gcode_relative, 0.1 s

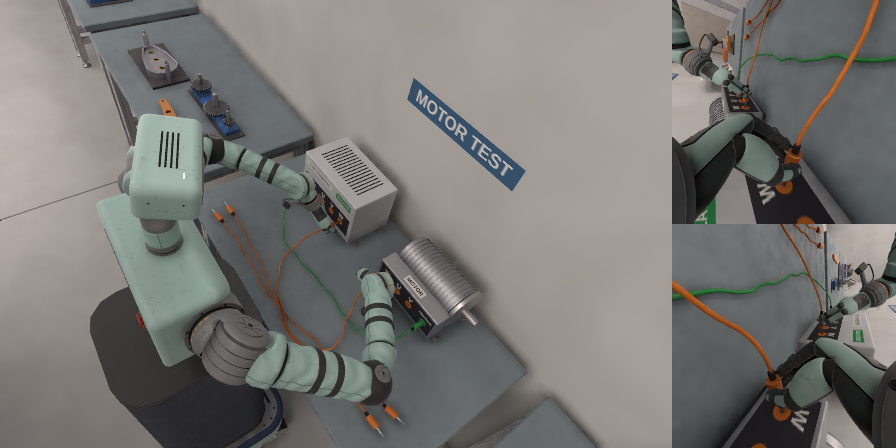R 529 -115 66, 55 -8 -83, -6 99 -14, 12, tips 12 21 105, 18 46 106, 4 45 105. L 526 136 67, 51 11 -86, 1 99 14, 12, tips 12 -24 104, 18 -49 106, 4 -49 106. Base. Camera -57 -539 1208, 42 46 -78, 83 -55 12

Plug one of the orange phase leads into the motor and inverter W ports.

T1 G91 G1 X3.1 Y-0.3 Z0.3 A0.0 B0.0 C0.0 S0.0
T1 M100 (thumb) 0.0 1.5 -1.0
T1 M100 (index) -0.1 -1.1 -0.9
T1 M100 (middle) -0.1 -1.0 0.0
T2 G91 G1 X2.5 Y-0.1 Z-0.4 A0.0 B0.0 C0.0 S0.2
T2 M100 (thumb) 0.5 -1.5 -0.5
T2 M100 (index) 0.1 1.1 -0.1
T2 M100 (middle) 0.0 1.0 -0.1
